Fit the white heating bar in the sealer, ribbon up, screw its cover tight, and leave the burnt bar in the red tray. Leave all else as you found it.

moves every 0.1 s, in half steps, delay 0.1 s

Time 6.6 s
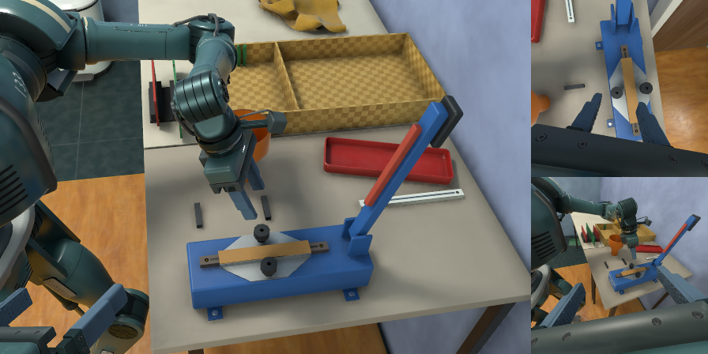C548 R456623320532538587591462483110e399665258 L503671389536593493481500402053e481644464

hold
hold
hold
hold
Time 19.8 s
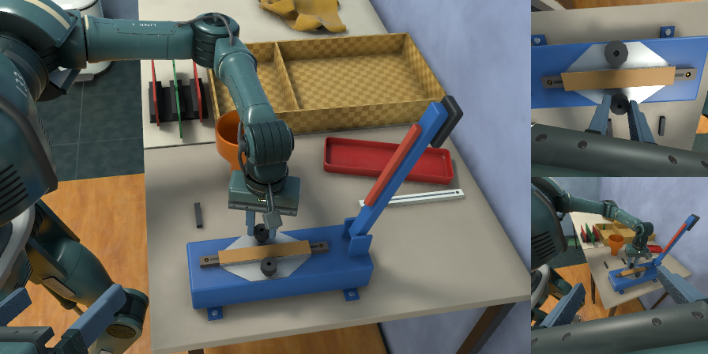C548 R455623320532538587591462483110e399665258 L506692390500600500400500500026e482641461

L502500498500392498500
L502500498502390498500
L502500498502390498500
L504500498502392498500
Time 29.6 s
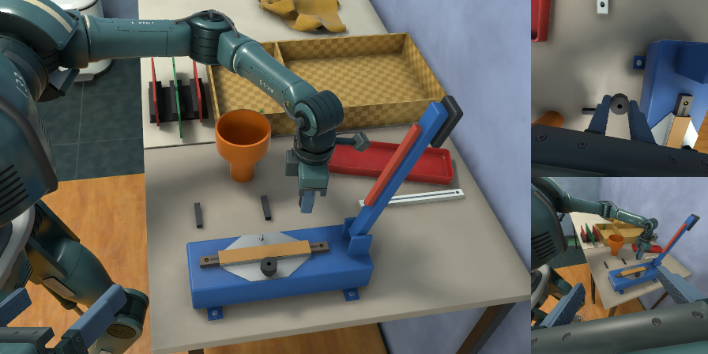C548 R456623320532538587591462483110e399665258 L527695411500600500495500400027e479644469

L527528527500564498500
L525530525500562500500
L521534519500562500500
L514534511500562500500
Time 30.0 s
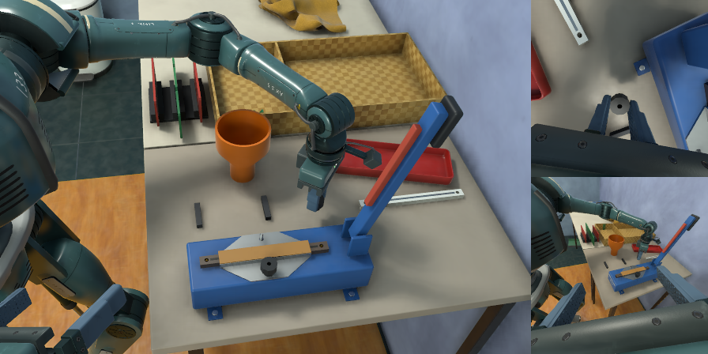C548 R456623320532538587591462483110e399665258 L533702417500600500449500414027e479645469

L506530506500560500500
L502524502500546498500
L500520500500530498500
L500512500500514500500
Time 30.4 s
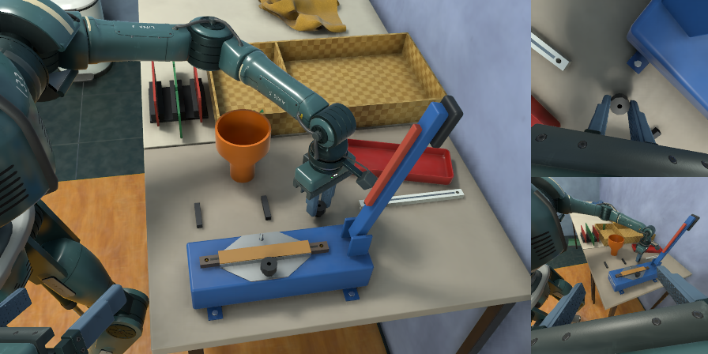C548 R456623320532538587591462483110e399665258 L534708418501600500420501440027e479647468

L500504500500504500512
hold
hold
hold
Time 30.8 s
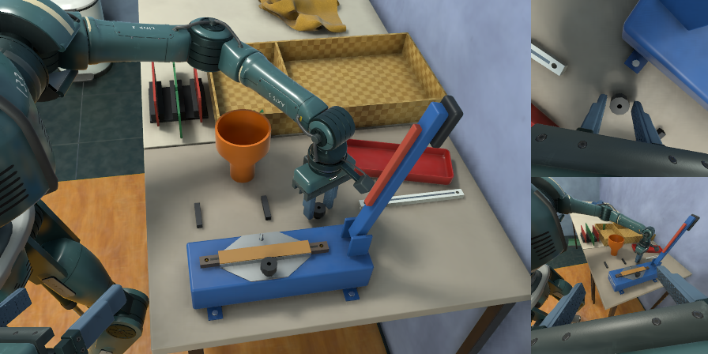C548 R456623320532538587591462483110e399665258 L534709418501600500417501444039e479648468

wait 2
L500484500500510500500
L500468500500522500500
L498458500500538500500
L496454500500552500500
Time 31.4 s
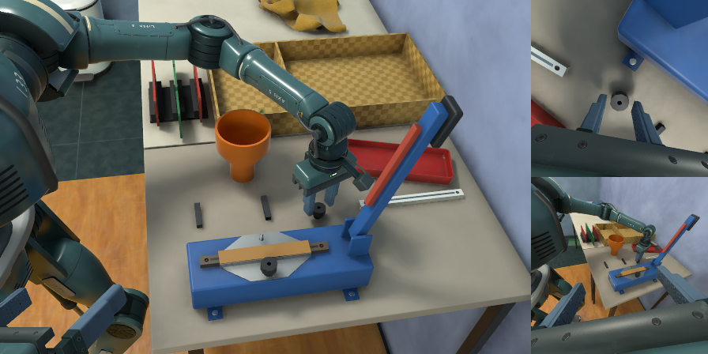C548 R456623320532538587591462483110e399665258 L534706418501600500413501450039e479646469

L492454500500558500500
L488456498500560500500
L480460495500562500500
L470466493500562500500
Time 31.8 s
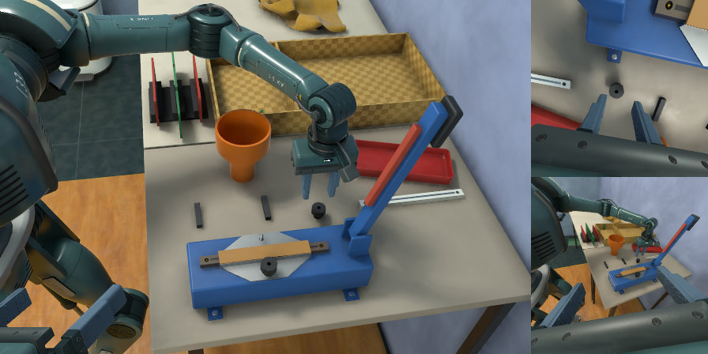C548 R456623320532538587591462483110e399665258 L533696418501600500400501491039e479642471

L462478491500562500500
L461488485500562500500
L463492477502560500500
L465494471502560500500
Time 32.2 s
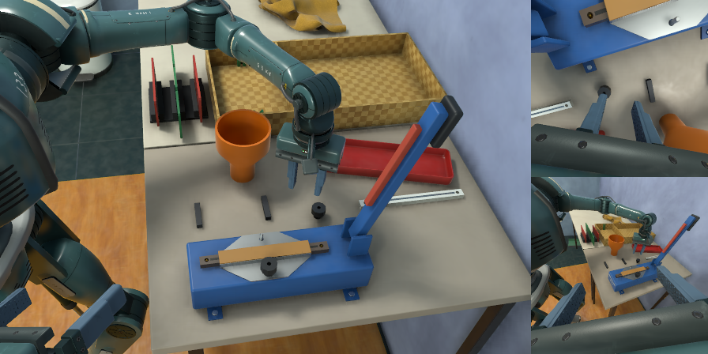C548 R456623320532538587591462483110e399665258 L525690415501600499407501538039e478639474

L469494463500562500500
L475496461500560502500
L479496459500560500500
L482494457500562500500
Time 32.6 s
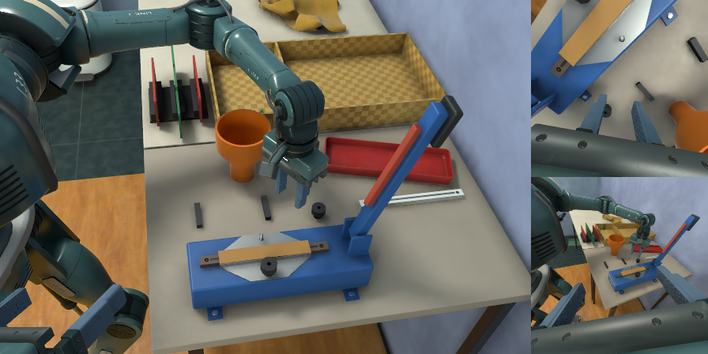C548 R455623320532538587591462483110e399665258 L518689407501600500435501576039e479639472

L482494455500562500500
L484494455500560500500
L486494453500560500500
L488494454502560500500
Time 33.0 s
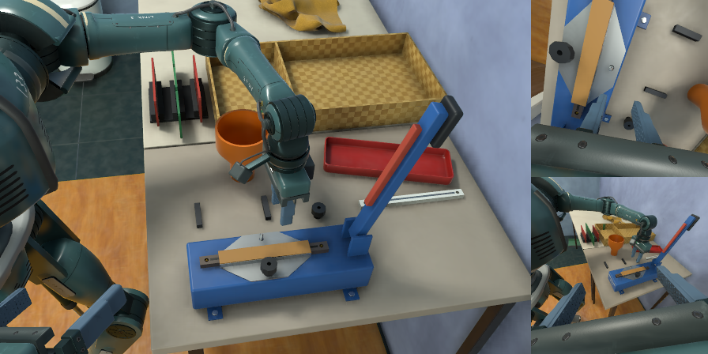C548 R456623320532538587591462483110e399665258 L514688398501600500476501597039e481638465

L490494456502562500500
L490494456500562500500
L490494456500560500500
L490494454500560500500
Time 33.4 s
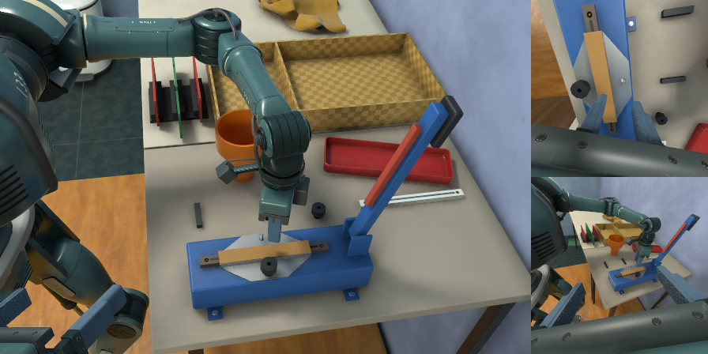C548 R456623320532538587591462483110e399665258 L512686387501600500523500597039e483637457

L490494454500560500500
L492496456500556500500
L491496462500544500500
L493496470500528500500
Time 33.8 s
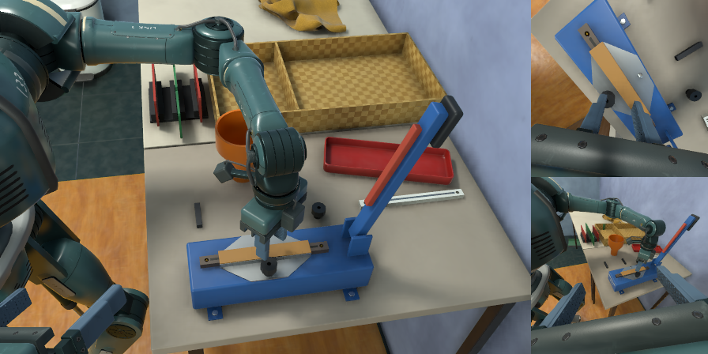C548 R456623320532538587591462483110e399665258 L510685377501600500564499577039e485636448

L497498484500514500500
hold
L500500500
hold
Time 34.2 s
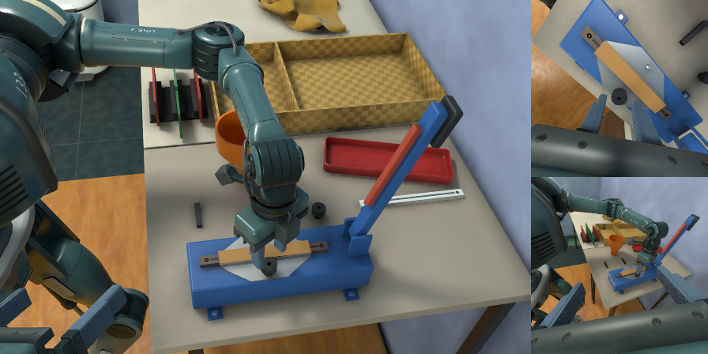C548 R456623320532538587591462483110e399665258 L509685373501600500574499568039e485635444

L500502498
L502512498500506500500
L502522498500512500500
L502526498498516500500
L502526498498518500500
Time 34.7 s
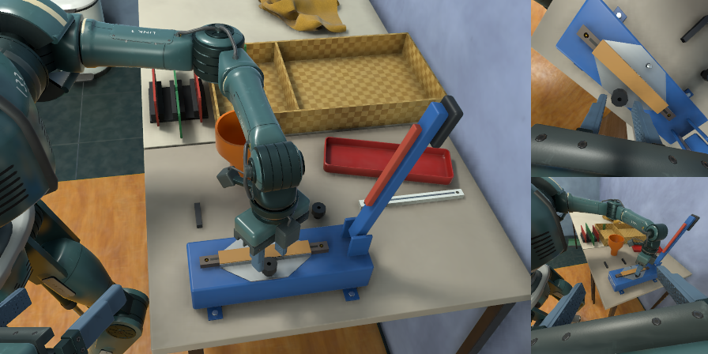C548 R456623320532538587591462483110e399665258 L509687373501600500576499564039e485636444

L502524500500518500500
L500520500500514500478
L500512500
L500502500500502500500
